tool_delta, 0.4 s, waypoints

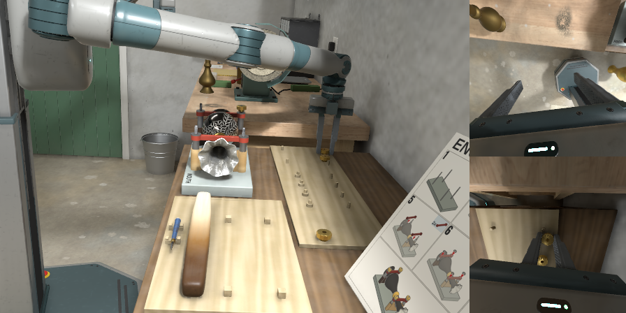R 303 412 1298, 0 100 0, 99 0 -12, 29. L -240 159 1629, 0 100 0, 27 0 -96, 128. Base. Camera 1237, 2 33 94, 100 -5 0

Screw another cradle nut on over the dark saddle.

R499494472500500497472 L500500500 B500500500
